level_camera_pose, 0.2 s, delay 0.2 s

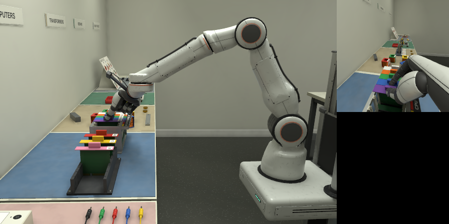R -253 352 1241, -58 80 15, 7 -13 99, 0, tips 22 52 177, 23 81 179, 9 64 89, -15 61 80, -32 60 72. Camera 492, 0 26 97, 100 -2 0
R437588560442580515507487599000t500500500i500500500m500500500r500500500l500500500

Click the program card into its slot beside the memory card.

R437582559442580515507487599001t501500500i500501500m500499500l501500500
